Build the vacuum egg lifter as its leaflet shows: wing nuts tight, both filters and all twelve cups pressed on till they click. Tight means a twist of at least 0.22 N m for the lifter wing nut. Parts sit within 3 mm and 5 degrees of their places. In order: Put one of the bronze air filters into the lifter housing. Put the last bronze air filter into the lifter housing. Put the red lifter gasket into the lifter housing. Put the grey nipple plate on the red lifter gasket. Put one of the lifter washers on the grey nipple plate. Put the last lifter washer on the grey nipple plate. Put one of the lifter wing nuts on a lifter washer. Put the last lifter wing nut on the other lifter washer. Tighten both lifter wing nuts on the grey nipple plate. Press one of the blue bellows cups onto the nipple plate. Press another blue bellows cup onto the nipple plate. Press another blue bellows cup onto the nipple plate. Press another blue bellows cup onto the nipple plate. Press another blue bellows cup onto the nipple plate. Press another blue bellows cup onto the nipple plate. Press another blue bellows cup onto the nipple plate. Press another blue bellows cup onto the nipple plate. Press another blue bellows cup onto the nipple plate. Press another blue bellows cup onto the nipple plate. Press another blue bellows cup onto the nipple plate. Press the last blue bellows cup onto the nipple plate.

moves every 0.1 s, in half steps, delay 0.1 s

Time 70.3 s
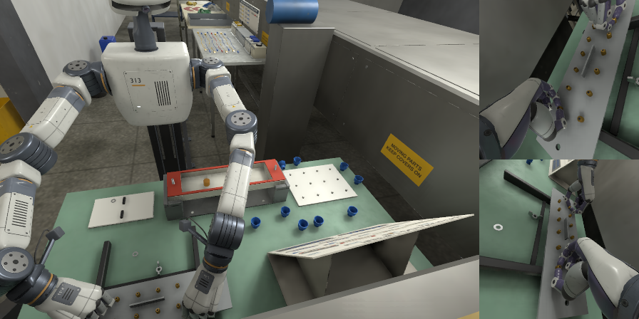C540 R423664300500600500599500489000t518535606i520556607m506544571r490540563l479539557e365607372 L484664303500600501544500590000t518465605i520445607m506456571r490460563l479461557e507599403

Ri502491495m500500497r500500497l500500498 Lm500500497r500500497l500500498
Rt501509496m500500497l500500498 Lt500492496m500500497l500500498
Rm500500497r500501497l500501498 Lm500500497r500499497l500500498
R500494500 L500492500
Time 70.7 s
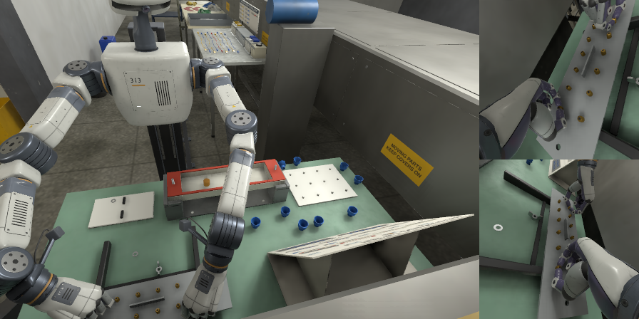C540 R423663300500600500599500489000t517535606i519555608m507544567r490540559l479540553e365607372 L484663303500600501544500590000t518465606i521445608m506456567r490460560l479460554e507599403

R500480502m500501497l500501498 L500480502m500500497r500499498l500499498
R504454509 L504454507
R509428520t501508496r500501499l500501499 L509428520e549444515
R520418542 L520416541t501492496m500499499r499499499l500499499
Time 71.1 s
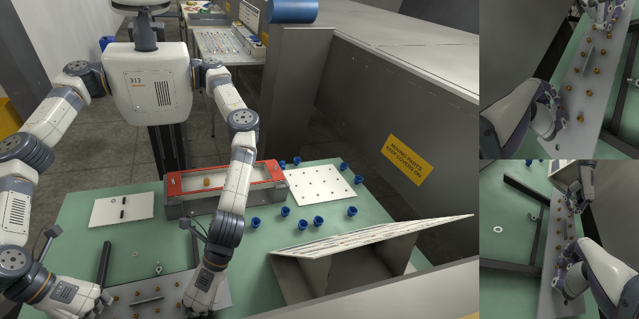C540 R423660300500600501599500489000t518536606i519555608m507544563r490541557l478541551e362606372 L484660303500600501544499590000t518465606i521445608m506456564r490459557l479459552e510597403

R533424568 L532422566
R542444589i501491494r499502499 L542444589
R546462600e447488509 L547462602r500498499
R549474603e459488508 L550476605
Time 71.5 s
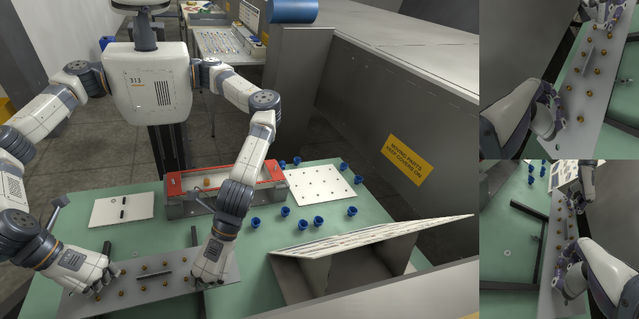C540 R427647310500600500599500489000t518535606i519555608m507545563r490542556l478542551e351602373 L489647312500600500544500590000t518465606i521445608m506455563r490458556l478458551e527585413

R550480605 L550480605
R550482607 L550482607e578478595
R550482607 L550482607e571482598
R550482607 L550482607e560484599
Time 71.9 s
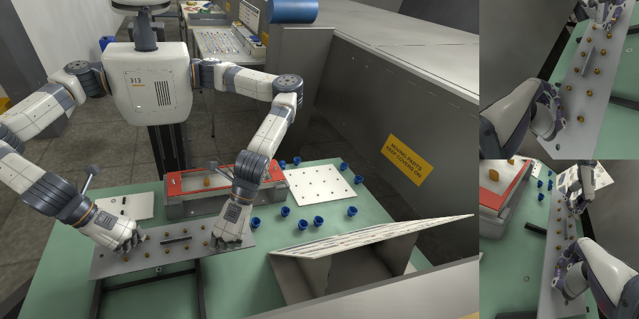C540 R437642330500600500599500489000t518535606i519555608m507545563r490543556l478542551e344600374 L498642333500600500544500590000t518465606i521445608m506455563r490457556l478458551e545579430

R550482607 L550482607e555492604
R548482606 L550482605e548498606
R550480605 L550480605
R550482607 L550482607
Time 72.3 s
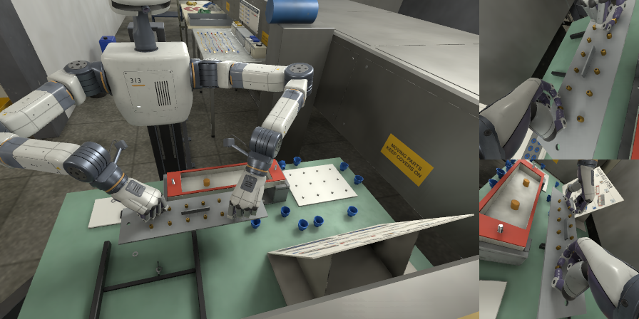C540 R448638354500600500599500489000t518535606i519555608m507545563r490543556l478542551e344598374 L509638357500600500544500590000t518465606i521445608m506455563r490457556l478458551e556577451

R550480605 L552482605
R550480605 L552482605
R550482605e553482488 L552482605
R547484602 L549482602
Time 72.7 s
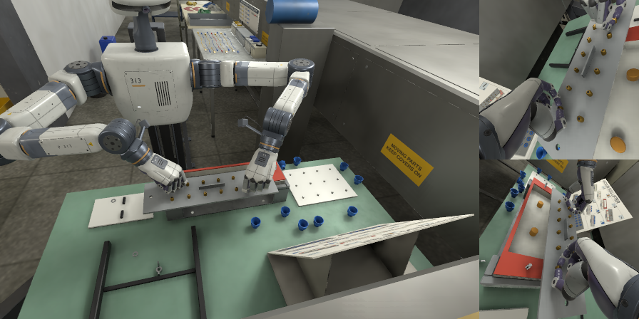C540 R458635375500600500599500489000t518535606i519555608m507545563r490543556l478542551e351596372 L519635378500600500544500590000t518465606i521445608m506455563r490457556l478458551e562581474

R543486597 L545484596
R534498572 L536496572
R517516539 L519516539
R504522509 L507522511
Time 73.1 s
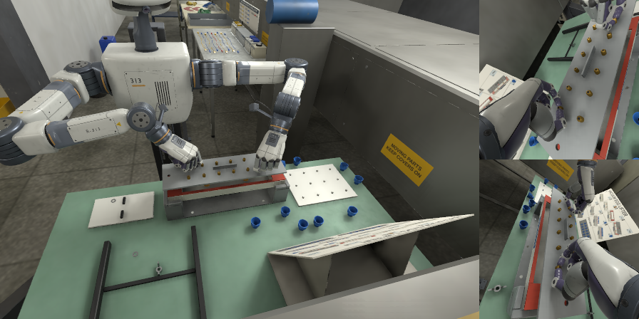C540 R466633393500600500599500489000t518535606i519555608m507545563r490543556l478542551e363594370 L527633396500600500544500590000t518465606i521445608m506455563r490457556l478458551e561587496

L500514498
Lt502492496i500510494
R500498502
hold
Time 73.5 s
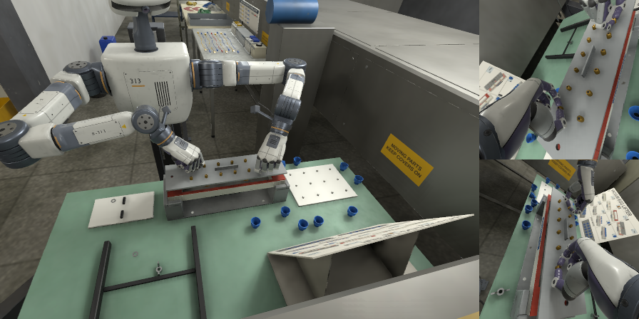C540 R467636394500600501599500489000t518535606i519555608m507545563r490543556l478542551e364596370 L528636397500600501544500590000t518465606i521445608m506455563r490457556l478458551e561588497

hold
hold
R498502499498500500500 L500502500498500500500
R498504500496500499500 L500504500494500499500
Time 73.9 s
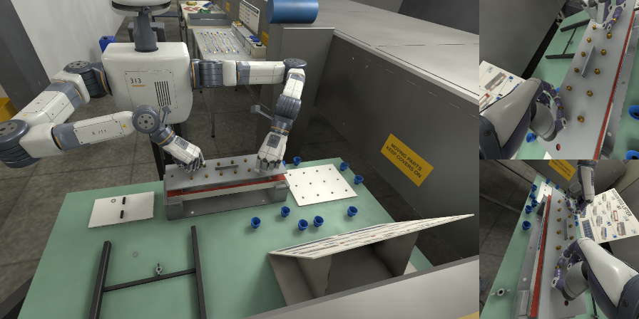C540 R467636395500600501599500489000t518535606i519555608m507545563r490543556l478542551e364596370 L528636397500600501544500590000t519465606i521445608m506455563r490457556l478458551e561588497

R498506500494500499500 L500506500494500499500
R500508500494500499500 L500506500494500499500
R500510500 L500508500
R498512500 L500510500
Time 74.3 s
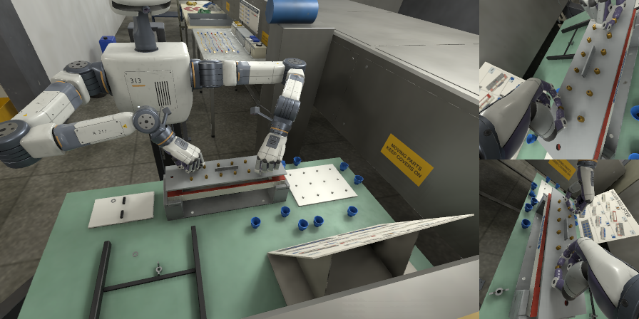C540 R467637394500600498599499489000t518535606i519555608m507545563r490543556l478542551e364596371 L528637397500600497544502590000t519465606i521445608m506455563r490457556l478458551e561588498

L500506500
hold
hold
R500506500 L500506500
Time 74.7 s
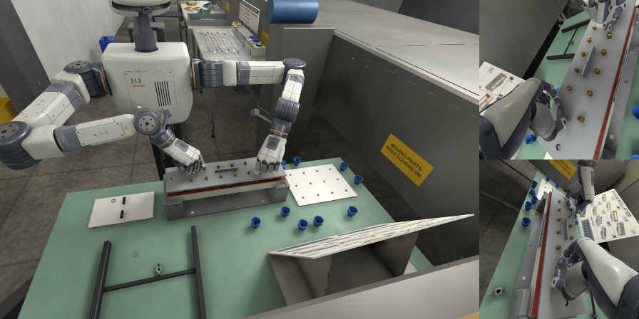C540 R467639394501600496599499489000t518536606i519555608m507545563r490543556l478542551e364597371 L528639397500600496544503590000t519465606i521445608m506455563r490457556l478458551e561588499

R500514500 L500514500
R500520500 L500520500
R500520500t501506497i501493495 L500518500t502494497i500508494
R498512500t500502499i500497498 L500512502t501498499i500503498
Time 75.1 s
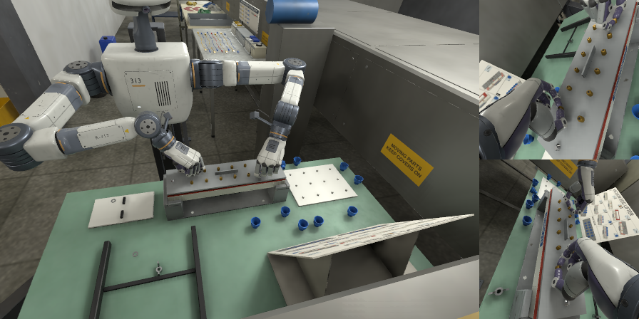C540 R467641394500600497599499489000t518535606i519555608m507545563r490543556l478542551e364599371 L528641397500600496544503590000t519465606i521445608m506455563r490457556l478458551e561588498

Rt500499500i500501500 Lt500501500i500499500
Rt500497500i500503500 Lt500504501i501497500
Rt500495500i499505500 Lt500506501i501495500
R500500500t500492501i499509499m500499505r500498504l500498504 Lt499508501i499490499m500501505r500502504l500501504
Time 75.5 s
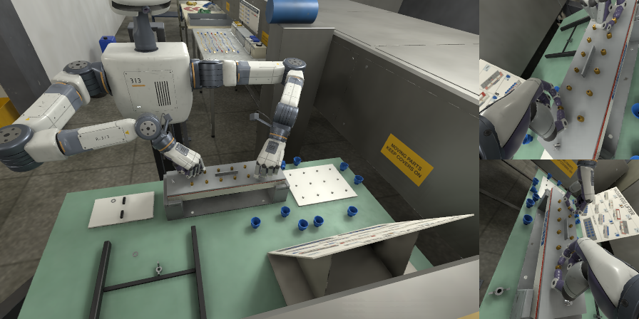C540 R467643394501600496599499489002t517534606i518557608m507545563r490543556l478542551e364600371 L528643397500600496544503590002t519467606i521444609m506455563r490457556l478458551e561589499

Rt500497500m500498507r500499503l500499503 Lt499502500i498492500m500502507l500501503
Ri500503500m500499507r500498507l501498505 Li498496500m500502507r500502507l501502505
Rm500500506r500499504l501500503 Lt499498499i498500500m500500506r500500504l500500503
Ri500499500r500500504l500500503 Lm500499504r500500504l500499503
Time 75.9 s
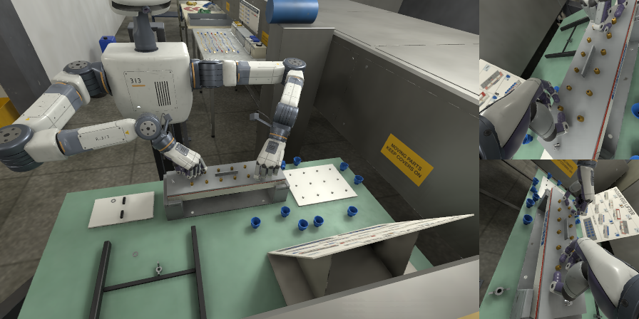C540 R467643394500600496599499489010t517529606i518565608m507543570r490542560l478540554e364600371 L528643397500600496544503590011t518472607i519435608m506457569r490459560l478460554e561589499

Rm500501503r500500502l500500502 Lm500499503l500500502
Rr500500502 Li499500500r500500502
Rr500500502l501500501 Lr500500502
Rr500500502l501500501 Ll501500501
R500492500r500499501 L500492500t500501500i500499500r500501501
R498478500r500499501l500499501 L500476500l500500501
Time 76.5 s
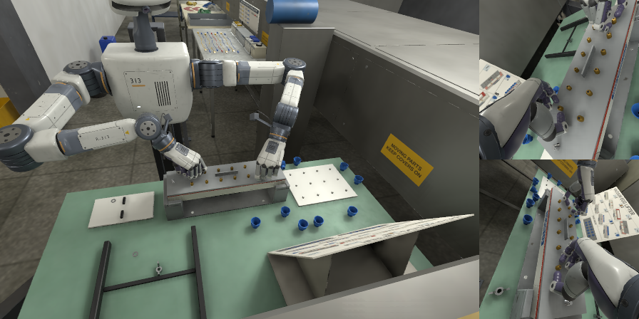C540 R467643394500600496599499489010t518529606i518565608m507544574r490541565l479540558e364600371 L528643397500600496544503590010t517471606i517435608m506457574r490459566l478460558e561589499

R483462496 L486462491l500501501
R461446491 L461454476
R430448484e425460505 L433460458
R404464477e397472516 L410476443
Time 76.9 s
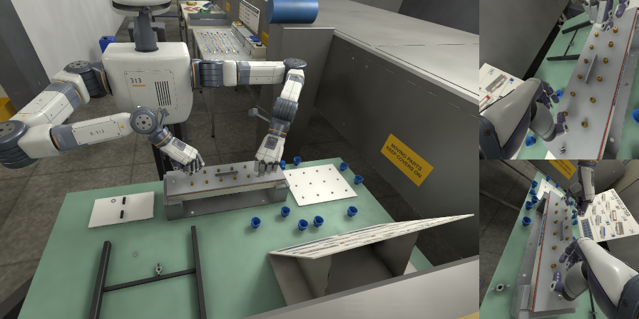C540 R463636394500600496599499489010t518529606i518565608m507544574r490540566l478539559e360596371 L525637395500600496544504590011t518472606i518434608m506457574r490460566l478461559e561587496

R389480473 L396492436502500500500e501458385
R384488472502500501500 L392500433e496460378
R384488472 L396500432e485462374
R385488474502500501500 L396500434e474466375
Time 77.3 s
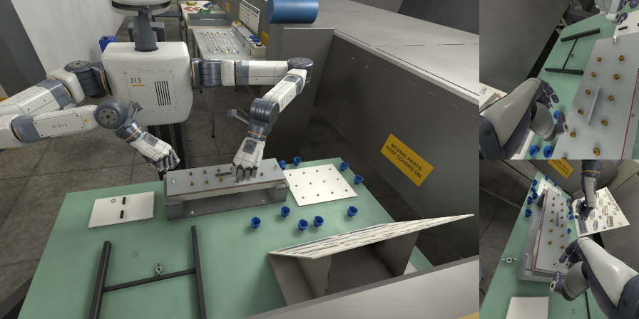C540 R443631389501600496599499489010t518529606i518565608m507544574r490540566l478539559e338592376 L507634383500600497544502590011t518472606i518434608m506457574r490460566l478461559e562580475

R385488474 L396500436500500500500e464470375
R385488474 L395500437e454474377
R385488474502500501500 L394498435500500502500e445478381
R387488473 L394498435e436482386
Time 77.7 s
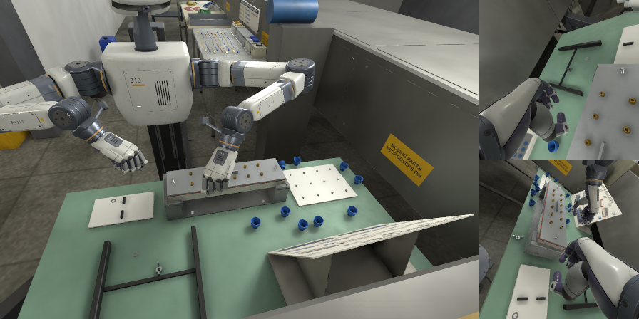C540 R420628384500600497599499489010t518529606i518565608m507544574r490540566l478539559e314591389 L486634370500600498544502590011t518472606i518434608m506457574r490460566l478461559e556574451

R387488473502500501500 L396500434500500500500e429484391
R384488472 L394500435502500500500
R385488474 L396500436
R384488472502500500500 L394502435
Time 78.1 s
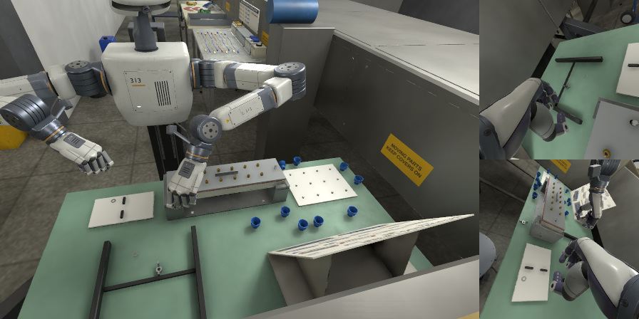C540 R398626378500600498599500489010t518529606i518565608m507544574r490540566l478539559e298589407 L465634357500600499544501590011t518472606i518434608m506457574r490460566l478461559e542571429

R389490475 L396512436e409502421
R396490475502500501500 L401526437
R422502482 L411550445500500500500
R458518489 L425576452
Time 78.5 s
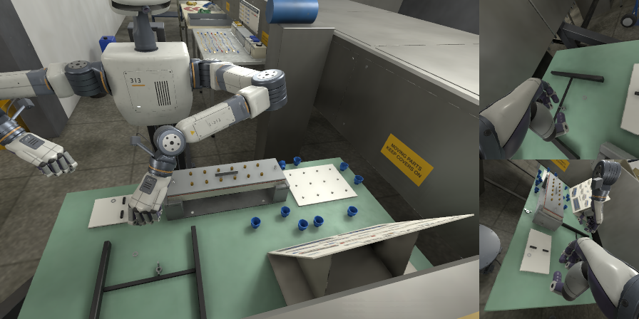C540 R378624374501600499599499489010t518529606i518565608m507544574r490540566l478539559e289588424 L447635346500600500544500590011t518472606i518434608m506457574r490460566l478461559e524572412

R489524496 L447594465e437554461
R500516498 L470604478e460556477
L488592491
R502500501 L498568499
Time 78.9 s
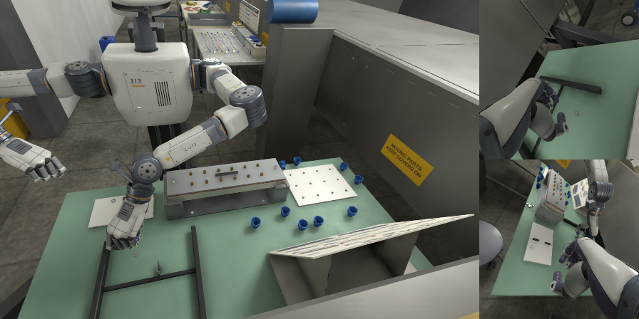C540 R370627372500600500599500489010t518529606i518565608m507544574r490540566l478539559e288588427 L433653337500600500544500590011t518472606i518434608m506457574r490460566l478461559e511582403

L502540500
L502518500
hold
hold
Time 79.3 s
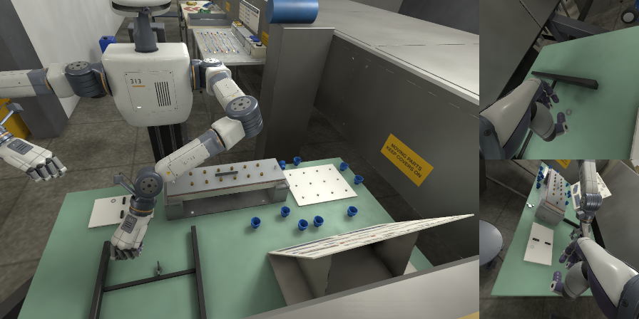C540 R370627372500600500599500489010t518529606i518565608m507544574r490540566l478539559e288588427 L432662337500600500544500590011t518472606i518434608m506457574r490460566l478461559e509588403

hold
L500510500
L500520502
L500532502
L500534500
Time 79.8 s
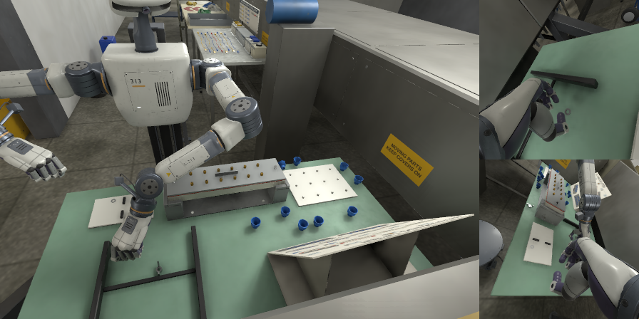C540 R370627372500600500599500489010t518529606i518565608m507544574r490540566l478539559e288588427 L432664337500600500544500590011t518472606i518434608m506457574r490460566l478461559e509589403

L500532500
L500526500
L500520502e493508497
L500512500500498500500e496500499
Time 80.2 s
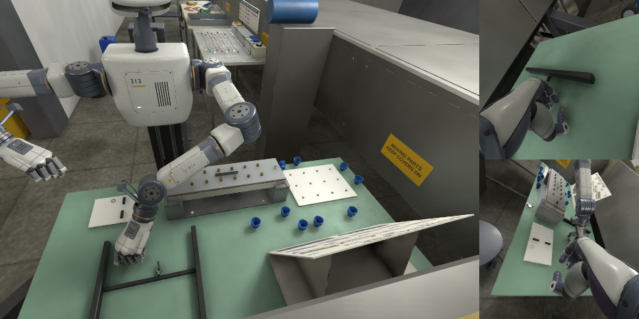C540 R370627372500600500599500489010t518529606i518565608m507544574r490540566l478539559e288588427 L432670337500600500544500590011t518472606i518434608m506457574r490460566l478461559e508593402

hold
hold
hold
Lt500495500i500505500
hold
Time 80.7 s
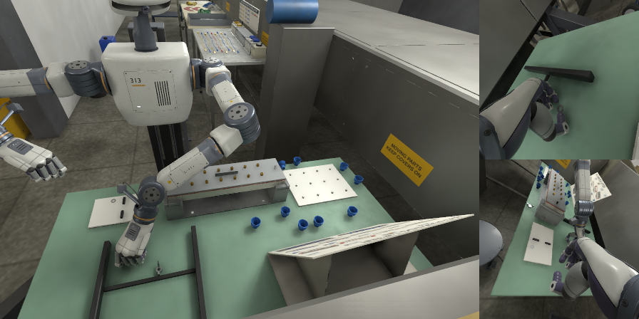C540 R370627372500600500599500489010t518529606i518565608m507544574r490540566l478539559e288587427 L432672337500600500544500590011t518472606i518435607m506457574r490460566l478461559e508593402

hold
Lt500498500i501505500
hold
Lt500498500i500504500
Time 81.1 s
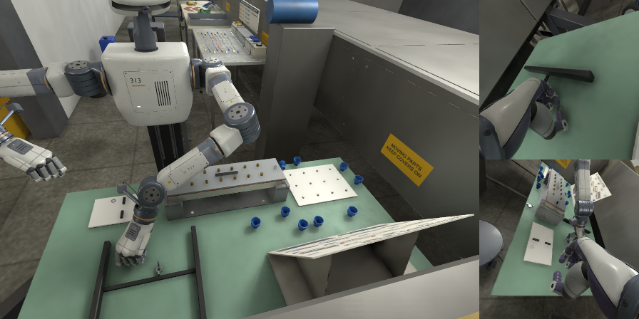C540 R370627372500600500599500489010t518529606i518565608m507544574r490540566l478539559e288587427 L432672337500600500544500590004t518467606i518440607m506457574r490460566l478461559e508593402

Lt500500499i500500499
Lt500498498i500502498m500500498r500500498l500500498
Lt501498498m500500497r500500497l501500497
Lt501497499i501504499m500500497r500500497
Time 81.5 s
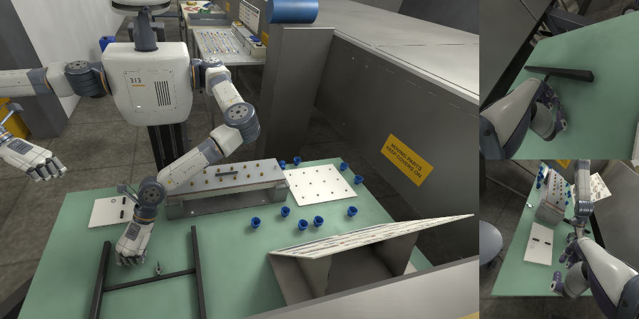C540 R370627372500600500599500489010t518529606i518565608m507544574r490540566l478539559e288587427 L432672337500600500544500590003t517467606i518442607m506457574r490460566l478461559e508593402

Lm500500497r500500497l501499497
Lt500497499m500500497r500500497
L500502500m500500497r500500497l500500498
L500500500m500500497r500500497l500500498
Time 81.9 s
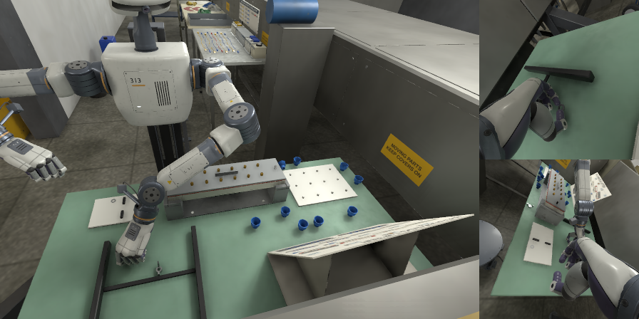C540 R370627372500600500599500489010t518529606i518565608m507544574r490540566l478539559e288587427 L432672337500600500544500590002t518467606i519442607m506456569r490460562l479460555e508593402

L500486500
L502468501m500500497r500499498l500499498
L509436504
L519412512
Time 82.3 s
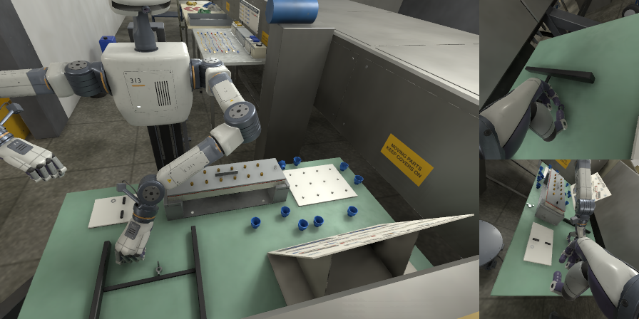C540 R370627372500600500599500489010t518529606i518565608m507544574r490540566l478539559e288587427 L432669337500600500544500590002t518467607i519442608m507456566r490460559l479460553e508592402

L537400524m500499500r500498499l500499500e549434523
L556404536e564430536
L575422548
R500500500 L590442557
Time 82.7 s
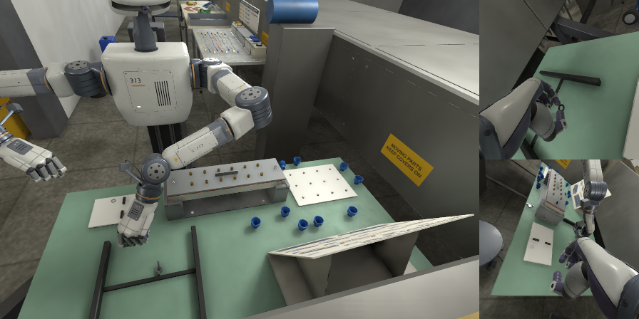C540 R370627372500600500599500489010t518529606i518565608m507544574r490540566l478539559e288587427 L439651341500600499544501590003t518467607i519442608m506456565r490458557l478459552e517580407

L599464563
L604478564e591482581
L604486566e587486588
L604486568e580490594
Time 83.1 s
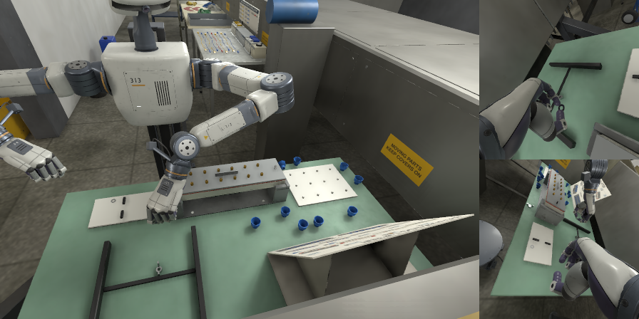C540 R370627372500600500599500489010t518529606i518565608m507544574r490540566l478539559e288587427 L457642353500600499544501590003t518467607i519442608m506455565r490458557l478459552e535575421

L604486568e578500603
L606488567e571502611
L604488566
L604486566
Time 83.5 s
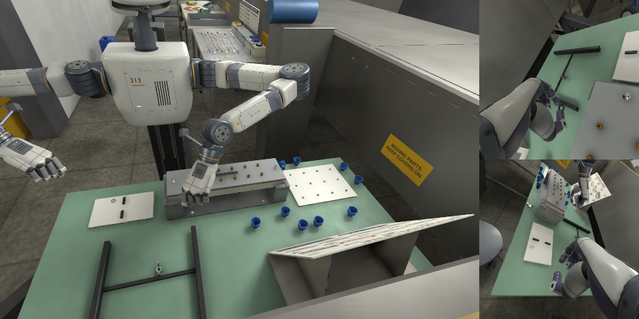C540 R370627372500600500599500489010t518529606i518565608m507544574r490540566l478539559e288587427 L478639366500600499544501590003t518467607i519442608m506455565r490458557l478459552e551574441

L604486566
L604488566
L604488566
L602486566
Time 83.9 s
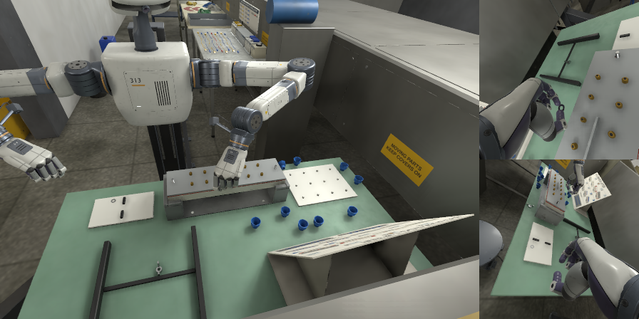C540 R370627372500600500599500489010t518529606i518565608m507544574r490540566l478539559e288587427 L496637378500600499544501590003t518467607i519442608m506455565r490458557l478459552e561578466

L604486566
L604486566
L604486566
L602486564
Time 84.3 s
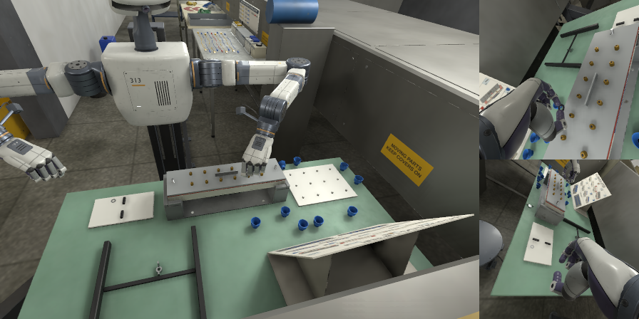C540 R370627372500600500599500489010t518529606i518565608m507544574r490540566l478539559e288587427 L519634393500600499543501590003t518467607i519442608m506455565r490458557l478459552e562585490

L599488561
L589492555e480532564
L558508536
L525524517
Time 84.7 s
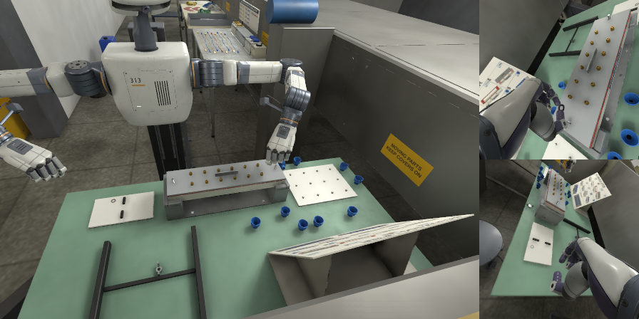C540 R370627372500600500599500489010t518529606i518565608m507544574r490540566l478539559e288587427 L538631405500600499544501590003t518467607i519442608m506455565r490458557l478459552e559591507

L505524503
L500510498502500500500
hold
hold
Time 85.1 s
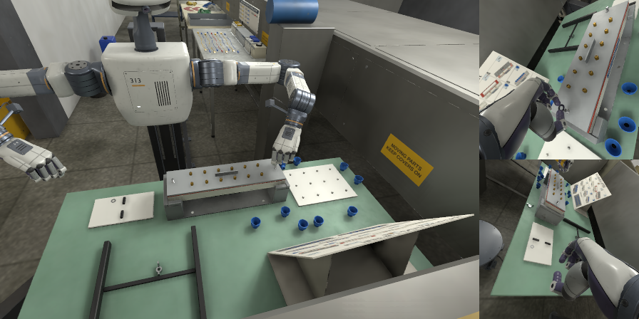C540 R370627372500600500599500489010t518529606i518565608m507544574r490540566l478539559e288587427 L541635407500600500544500590003t518467607i519442608m506455565r490458557l478459552e558593509

hold
L502510500
L502520500
L504526499
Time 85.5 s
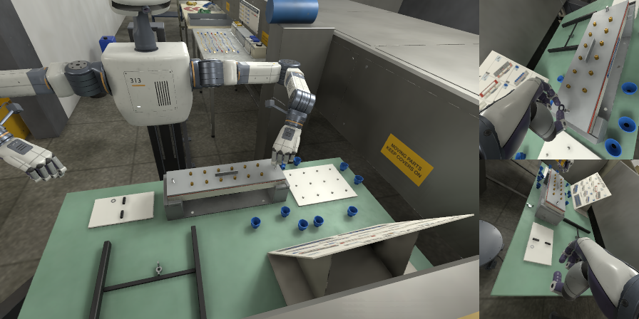C540 R370627372500600500599500489010t518529606i518565608m507544574r490540566l478539559e288587427 L541636407500600500544500590003t518467607i519442608m506455565r490458557l478459552e558592509

L502524500
L502518500
L500512500
L500506500
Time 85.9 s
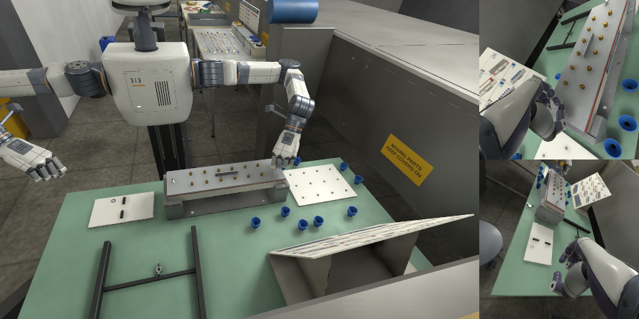C540 R370627372500600500599500489010t518529606i518565608m507544574r490540566l478539559e288587427 L542640407500600500544500590003t518467607i519442608m506455565r490458557l478459552e558592509

L500504500
hold
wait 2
L500504500
L500510500
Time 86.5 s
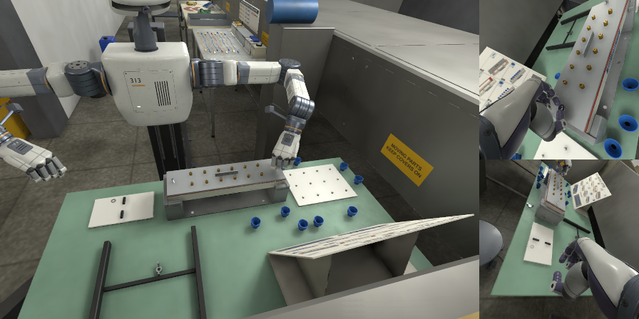C540 R370627372500600500599500489010t518529606i518565608m507544574r490540566l478539559e288587427 L542641407500600500544500590003t518467607i519442608m506455565r490458557l478459552e558592509

L500512500
L500512500t500498499i500503499
Lt500499500i500501500
L500504500t500501500i500499500
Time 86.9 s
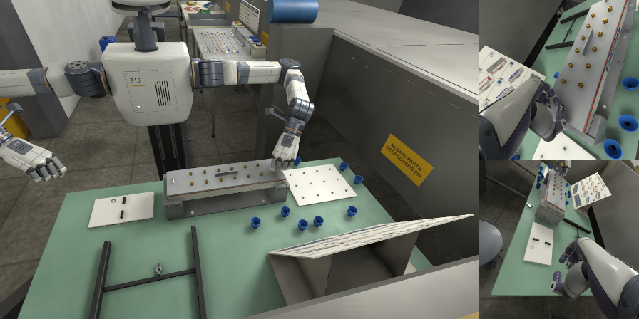C540 R370627372500600500599500489010t518529606i518565608m507544574r490540566l478539559e288587427 L542642407500600500544500590003t518467607i519442608m506455565r490458557l478459552e558592509

Lt500504500i500496500
L500500500t500506500i500494500
Lt500504500i499494500m500501504r500501504l500501502
Lm500500506l501503503
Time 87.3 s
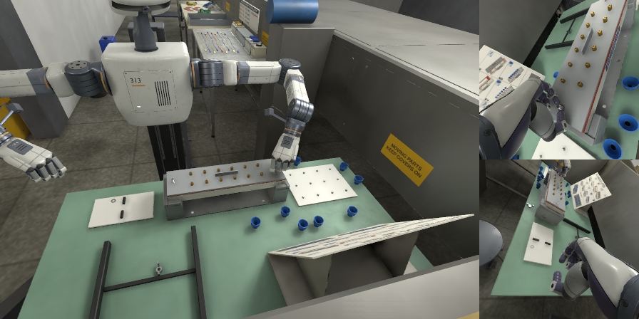C540 R370627372500600500599500489010t518529606i518565608m507544574r490540566l478539559e288587427 L542643407500600500544500590008t518470607i519438608m506455565r490458557l478459552e558592509

Lm500500506l501502504
Lm500500505r500500502l500500502
Lr500500502l500500502
Lm500500502l500500502
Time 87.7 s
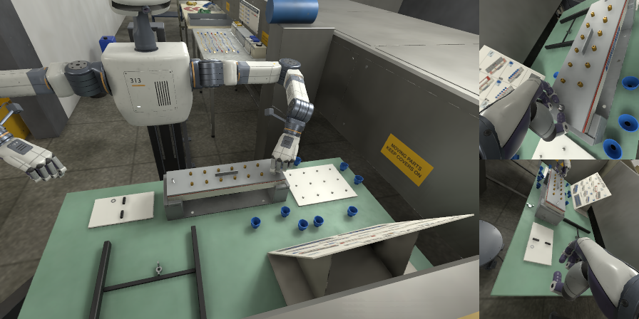C540 R370627372500600500599500489010t518529606i518565608m507544574r490540566l478539559e288587427 L542643407500600500544500590011t518472607i518435608m507456572r490459562l479461556e558592509

Lm500500501r499500502l501501503
Lr499500502l500500502
hold
L500492500r500501501
L500478500r500501501
